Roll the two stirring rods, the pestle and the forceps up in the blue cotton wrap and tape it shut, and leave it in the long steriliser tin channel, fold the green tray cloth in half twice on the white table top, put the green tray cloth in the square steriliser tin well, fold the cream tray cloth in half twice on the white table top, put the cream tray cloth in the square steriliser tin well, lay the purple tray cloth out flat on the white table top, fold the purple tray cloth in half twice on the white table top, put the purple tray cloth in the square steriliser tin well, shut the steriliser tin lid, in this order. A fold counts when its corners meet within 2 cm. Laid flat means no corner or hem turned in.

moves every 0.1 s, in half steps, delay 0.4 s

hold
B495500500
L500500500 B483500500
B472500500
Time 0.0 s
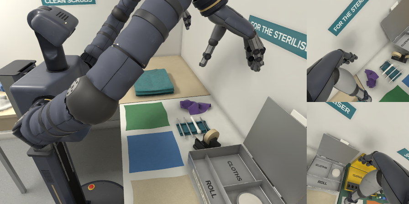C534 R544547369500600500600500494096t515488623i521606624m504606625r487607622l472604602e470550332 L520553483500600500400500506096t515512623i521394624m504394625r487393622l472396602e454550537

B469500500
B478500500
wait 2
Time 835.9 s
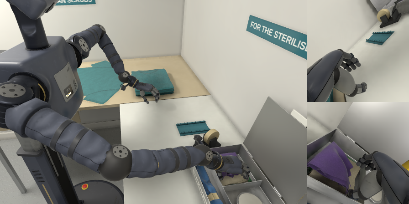C534 R575674383525597504595474517069t515505624i521589626m504589626r487590622l472592608e473607342 L494671512537593491410538520045t515483624i521423626m503423625r488423621l472420609e413580562

R501496490t500498500
R503496486
R501494486t500498500
R501490488
R501486490
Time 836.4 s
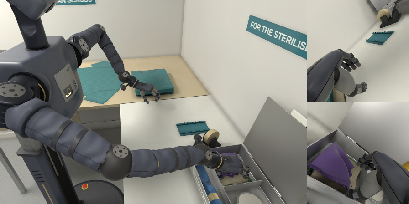C534 R575674383525597505595474517069t515505625i521589626m504589626r487590622l472592608e473607343 L494671512537593491410538520045t515483624i521423626m503423625r488423621l472420609e413580563

R499482494
R500478496t500501500
R500478496
R500482498
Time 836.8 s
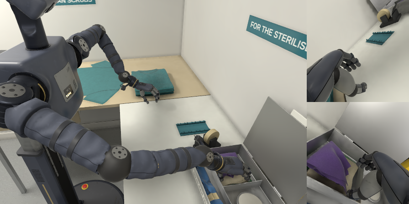C534 R576673380525597504595474517070t515504625i521589626m504589626r487590622l472592608e472606341 L494671512537593491410538520045t515483624i521423626m503423625r488423621l472420609e413580563

R500490500
hold
hold
R500508500
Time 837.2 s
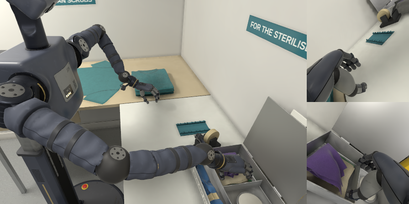C534 R575669379525597504595474517070t515504625i521589626m504589626r487590622l472592608e472604338 L494671512537593491410538520045t515483624i521423626m503423625r488423621l472420609e413580562

R500518502
R498524502
R498522502
R498520504
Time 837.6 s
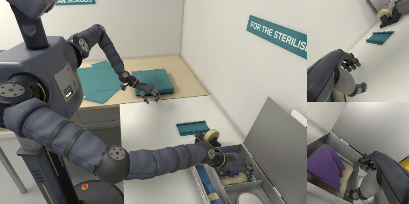C534 R576668379525597505595474517070t515504625i521589626m504589626r487590622l472592608e472603338 L494671512537593491410538520045t515483624i521423626m503423625r488423621l472420609e413580562

R499516506
R499512508
R499506512
R497504512t500498500
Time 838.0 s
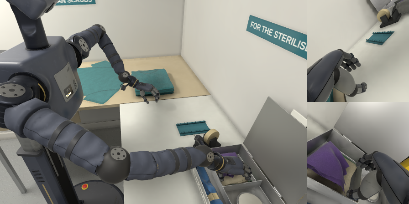C534 R575673380525597505595474517070t515504625i521589626m504589626r487590622l472592608e472606340 L494671512537593491410538520045t515483624i521423626m503423625r488423621l472420609e413580562

R497502510t500497500
R497502510
R499500512t501496499
R499500512
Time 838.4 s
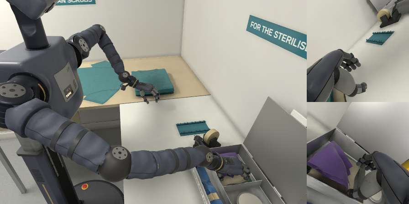C534 R575675382525597505595474517068t515506625i521589626m504589626r487590622l472592608e472607342 L494671512537593491410538520045t515483624i521423626m503423625r488423621l472420609e413580562

R499500510t501496499
Rt501496500
Rt501495500
hold
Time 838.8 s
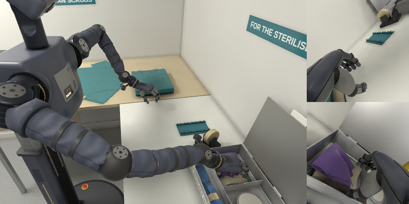C534 R575675384525597505595474517068t514506624i521589626m504589626r487590622l472592608e472608343 L494671512537593491410538520045t515483624i521423626m503423625r488423621l472420609e413580562

hold
R499498492t502495500
R501498486
R500498480t501495499
R500496478t499496499e501490488
R502492480
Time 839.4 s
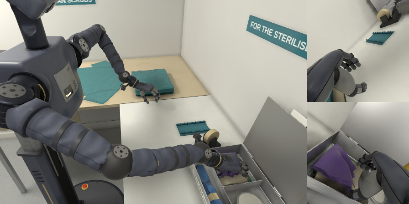C534 R575675385525597505595474517069t514505624i521589626m504589626r487590622l472592608e473608344 L494671512537593491410538520045t515483624i521423626m503423625r488423621l472420609e413580562

R500488482t497495499
R499482486
R499476492
R500474496t498498500
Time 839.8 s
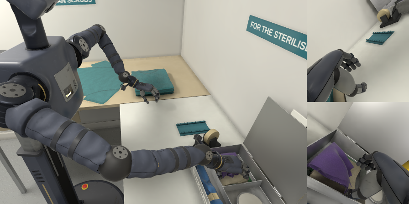C534 R575674383525597505595474517069t518505624i521589626m504589626r487590622l472592608e472607342 L494671512537593491410538520045t515483624i521423626m503423625r488423621l472420609e413580562

R500478496t500502501
R500488498t500504501
hold
hold
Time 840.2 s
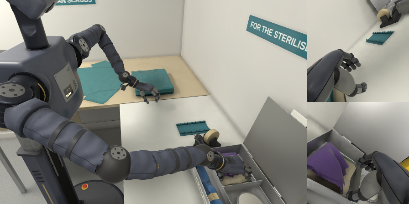C534 R575671380525597504595474517073t515501624i521589626m504589626r487590622l472592608e472605339 L494671512537593491410538520045t515483624i521423626m503423625r488423621l472420609e413580562

hold
hold
R500508500
R500516502
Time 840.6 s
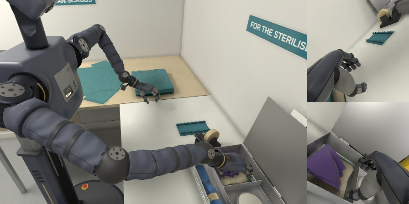C534 R575668379525597505595474517070t515503625i521589626m504589626r487590622l472592608e472603337 L494671512537593491410538520045t515483624i521423626m503423625r488423621l472420609e413580562

R500520504
R500520504
R500520504
R500518504
R499512508
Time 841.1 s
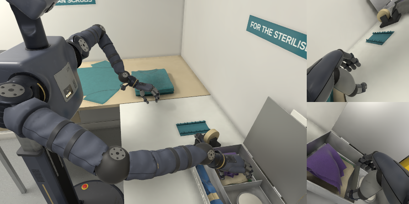C534 R575669379525597505595474517070t515504625i521589626m504589626r487590622l472592608e472604338 L494671512537593491410538520045t515483624i521423626m503423625r488423621l472420609e413580562

R499506510
R499504510
R499502512
R499500512t501499500
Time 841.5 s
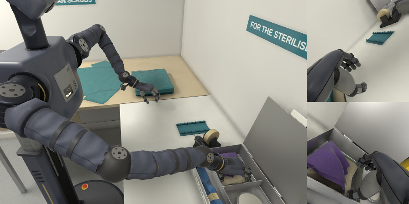C534 R576674380525597505595474517069t515504625i521589626m504589626r487590622l472592608e472607341 L494671512537593491410538520045t515483624i521423626m503423625r488423621l472420609e413580562

R499500510
R499500510
R499500510
hold
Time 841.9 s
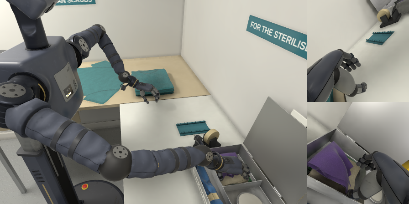C534 R575675383525597505595474517069t515505625i521589626m504589626r487590622l472592608e472607343 L494671512537593491410538520045t515483624i521423626m503423625r488423621l472420609e413580562

hold
hold
hold
hold
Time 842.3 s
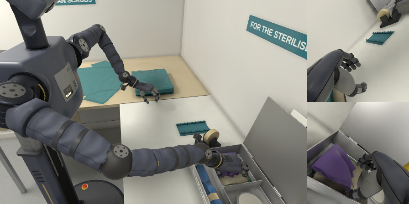C534 R575675385525597505595474517069t515505625i521589626m504589626r487590622l472592608e473608344 L494671512537593491410538520045t515483624i521423626m503423625r488423621l472420609e413580562

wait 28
R501498492
R503498486
R502496484
R502496484
R501492486
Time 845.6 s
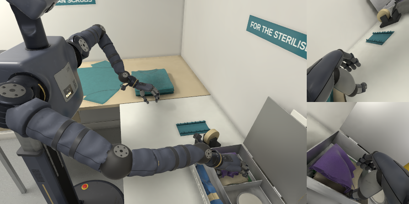C534 R575675385525597505595474517069t515505625i521589626m504589626r487590622l472592608e473608344 L494671512537593491410538520045t515483624i521423626m503423625r488423621l472420609e413580562

R499488488
R499482490e503482486
R499478492
R498476496
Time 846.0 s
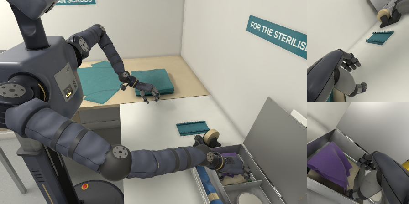C534 R576674381525597505595474517069t515505625i521589626m504589626r487590622l472592608e472607343 L494671512537593491410538520045t515483624i521423626m503423625r488423621l472420609e413580562

R497480494
R500486496
hold
hold
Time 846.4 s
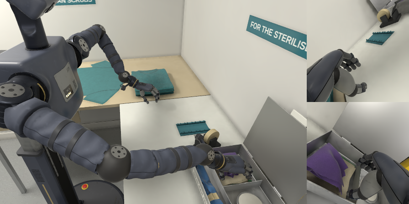C534 R576670380525597505595474517069t515505625i521589626m504589626r487590622l472592608e472604339 L494671512537593491410538520045t515483624i521423626m503423625r488423621l472420609e413580562

hold
R500508502
R498518504
R498522504
R500522504
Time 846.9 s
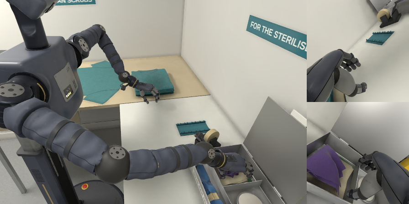C534 R576668379525597505595474517069t515505625i521589626m504589626r487590622l472592608e472603338 L494671512537593491410538520045t515483624i521423626m503423625r488423621l472420609e413580562

R500522504
R500518504
R499512510
R497506512
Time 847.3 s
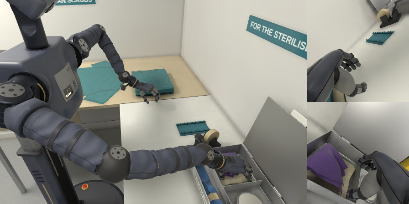C534 R575671380525597505595474517069t515505625i521589626m504589626r487590622l472592608e472604339 L494671512537593491410538520045t515483624i521423626m503423625r488423621l472420609e413580563

R497504512t500499500
R497504512
R497502512
R497500512t500497499
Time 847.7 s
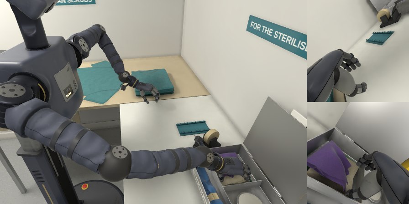C534 R576674381525597505595474517069t515505625i521589626m504589626r487590622l472592608e472607342 L494671512537593491410538520045t515483624i521423626m503423625r488423621l472420609e413580562

R497500512
R497500510
R497500510t501496500
R499500508
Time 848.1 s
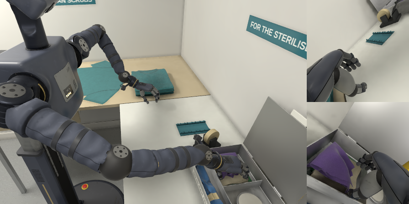C534 R575675384525597505595474517068t515506625i521589626m504589626r487590622l472592608e473608343 L494671512537593491410538520045t515483624i521423626m503423625r488423621l472420609e413580562

Rt501495500
hold
hold
R499500492t502496500
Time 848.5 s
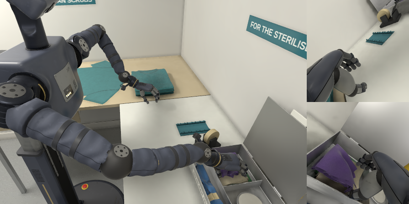C534 R575675386525597505595474517068t514506624i521589626m504589626r487590622l472592608e473608344 L494671512537593491410538520045t515483624i521423626m503423625r488423621l472420609e413580562

R501500486
R502500480
R502500478t499495499
R502498478
R502496478t498495499
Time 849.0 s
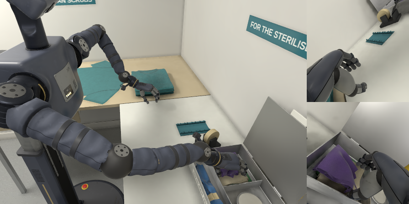C534 R575675387525597505595474517069t515505625i521589626m504589626r487590622l472592608e473608344 L494671512537593491410538520045t515483624i521423626m503423625r488423621l472420609e413580562

R500490482
R499484486t497495499
R499478488
R499476492
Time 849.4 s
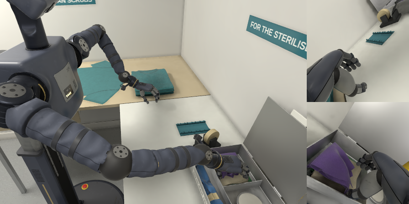C534 R575675383525597505595474517069t517505625i521589626m504589626r487590622l472592608e472607343 L494671512537593491410538520045t515483624i521423626m503423625r488423621l472420609e413580563

R499476494t499500500e503482488
R502480496t500503501
R500488498t501504501
hold
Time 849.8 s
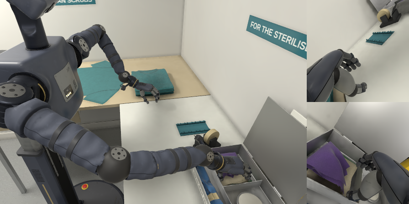C534 R575672380525597504595474517072t515502624i521589626m504589626r487590622l472592608e472606340 L494671512537593491410538520045t515483624i521423626m503423625r488423621l472420609e413580562

hold
hold
R505494508500500502500t500492500i500509500m500509500r500509500l500507497
R510488517t500484498i500515499m500517499r500515500l500513494
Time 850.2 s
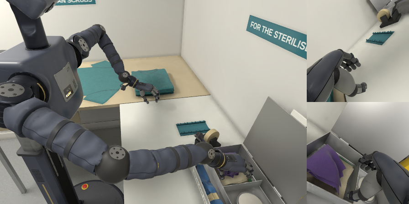C534 R575668379525597505595474517071t514502624i521589626m504589626r487590622l472592608e472603338 L494671512537593491410538520045t515483624i521423626m503423625r488423621l472420609e413580562

R509490527498500502500r500512500
R505494532498502504500t500491499m500509500r500508499
R500496536i500503499m500503500r500504500
R498500534498500502500
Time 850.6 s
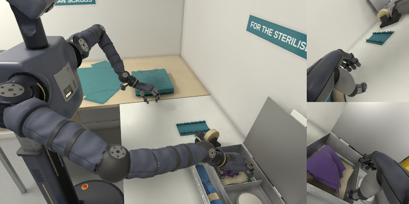C534 R576667380525597505595475517079t515500625i521594626m504594626r487595622l472595607e472603338 L494671512537593491410538520045t515483624i521423626m503423625r488423621l472420609e413580562

R496502537i500502500
R496502535500500502500
R496504535500500504500
R497508530
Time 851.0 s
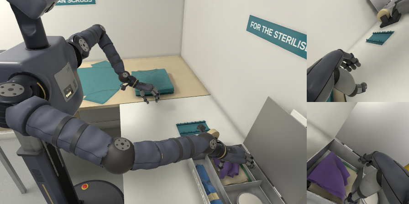C534 R577666387522597504596477516096t515487623i521604624m504606625r487607622l472604602e475602344 L494671512537593491410538520045t515483624i521423626m503423625r488423621l472420609e413580562

R498510524
R500514518
R501514514
R501512512
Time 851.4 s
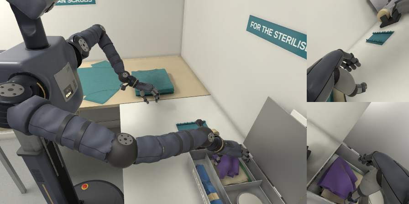C534 R576666395520598504596479517096t515488623i521606624m504606625r487607622l472604602e476602349 L494671512537593491410538520045t515483624i521423626m503423625r488423621l472420609e413580562

R501506508
hold
hold
hold
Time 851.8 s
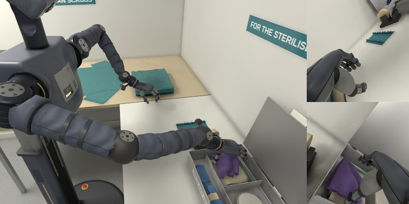C534 R576669399520598504596480516096t515488623i521606624m504606625r487607622l472604602e476604354 L494671512537593491410538520045t515483624i521423626m503423625r488423621l472420609e413580562

hold
hold
hold
hold
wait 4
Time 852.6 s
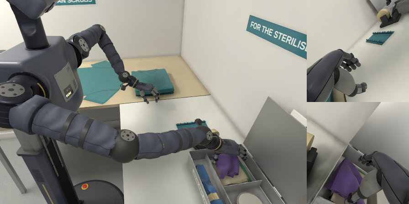C534 R576670400520598503596479516096t515488623i521606624m504606625r487607622l472604602e477605355 L494671512537593491410538520045t515483624i521423626m503423625r488423621l472420609e413580562

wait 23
R500508498
R500516496
R500518496
R502516496
R502516496500500498500
R501514494500500496500e500502500
R499510492502500496500
R501504490502500496500
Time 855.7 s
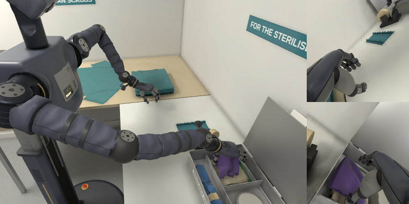C534 R576673399520598503596480516096t515488623i521606624m504606625r487607622l472604602e476606356 L494671512537593491410538520045t515483624i521423626m503423625r488423621l472420609e413580562

R501502492501500494500
R501498494501500494500
R501496492501500494500
R501496492501500494500
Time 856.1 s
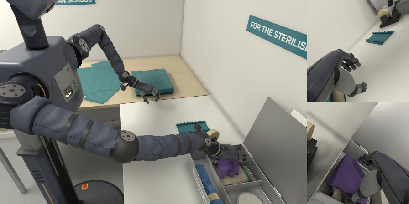C534 R577676398522597504596477516096t515488623i521606624m504606625r487607622l472604602e476607356 L494671512537593491410538520045t515483624i521423626m503423625r488423621l472420609e413580562

R499498492501500494500
R499498494501500492500
R500498496501500492500
R500496496501500492500
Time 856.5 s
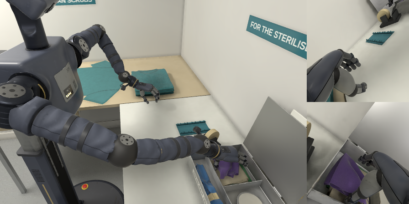C534 R577675396527596505595473516096t515488623i521606624m504606625r487607622l472604602e475608353 L494671512537593491410538520045t515483624i521423626m503423625r488423621l472420609e413580562

R498496498501500492500
R498496498503500490500
R498496496503500490500
R498496496501500490500
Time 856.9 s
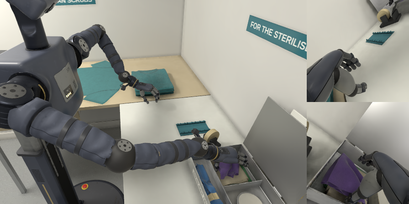C534 R577675395532595505593467516096t515488623i521606624m504606625r487607622l472604602e474610350 L494671512537593491410538520045t515483624i521423626m503423625r488423621l472420609e413580562

R500496500501500490500
R498498498503500492500
R498496498503500492500
R498496498501500490500
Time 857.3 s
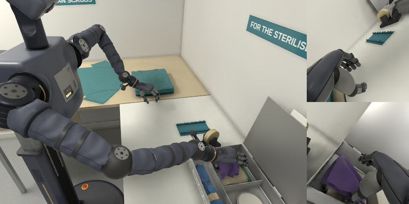C534 R577674394539592507591461516096t515488623i521606624m504606625r487607622l472604602e471614348 L494671512537593491410538520045t515483624i521423626m503423625r488423621l472420609e413580562

R500496498501500490500
R500498498501500490500
R498496498503500490500
R498496498503500492500
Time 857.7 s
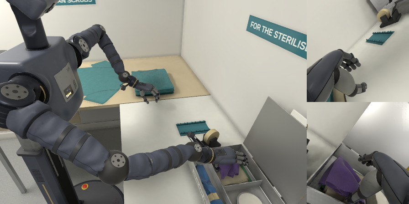C534 R577673394545589508588454515096t515488623i521606624m504606625r487607622l472604602e469617346 L494671512537593491410538520045t515483624i521423626m503423625r488423621l472420609e413580562

R498496496501500492500
R498498498501500492500
R500500498
R500498500500500498500
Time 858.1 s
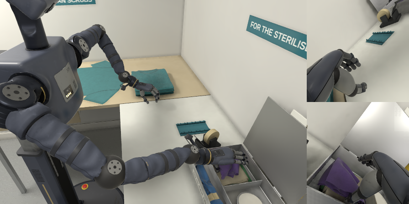C534 R577672394552585509584447514096t515488623i521606624m504606625r487607622l472604602e466622346 L494671512537593491410538520045t515483624i521423626m504423625r488423621l472420609e413580562

hold
hold
hold
hold
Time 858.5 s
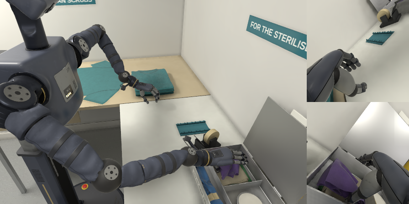C534 R577671393556582510581443514096t515488623i521606624m504606625r487607622l472604602e464625345 L494671512537593491410538520045t515483624i521423626m503423625r488423621l472420609e413580562

hold
hold
hold
R500500500
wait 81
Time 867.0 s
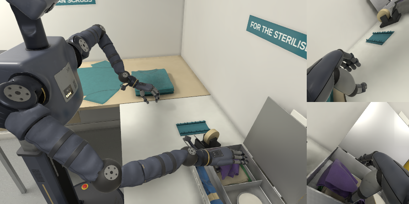C534 R577671393556582509581443514096t515488623i521606624m504606625r487607622l472604602e464625346 L494671512537593491410538520045t515483624i521423626m503423625r488423621l472420609e413580562

hold
hold
hold
hold
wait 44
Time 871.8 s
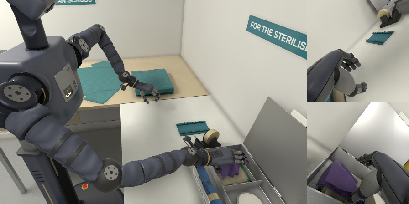C534 R577671393556582509581443514096t515488623i521606624m504606625r487607622l472604602e464625346 L494671512537593491410538520045t515483624i521423626m503423625r488423621l472420609e413580562

hold
hold
hold
hold
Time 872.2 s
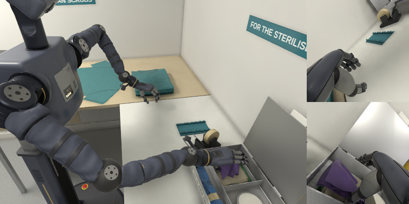C534 R577671393556582509581443514096t515488623i521606624m504606625r487607622l472604602e464625346 L494671512537593491410538520045t515483624i521423626m503423625r488423621l472420609e413580562

hold
hold
hold
hold
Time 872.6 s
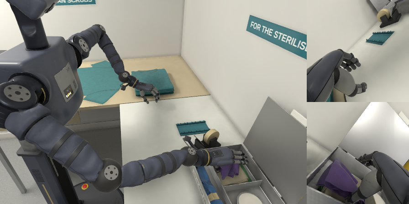C534 R577671393556582509581443514096t515488623i521606624m504606625r487607622l472604602e464625346 L494671512537593491410538520045t515483624i521423626m503423625r488423621l472420609e413580562

hold
hold
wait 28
R498500500t500505501i500497501m500498500r500498500l500499501
R496500500502500498500t500515501i500486501m500490500r500490500l500493504
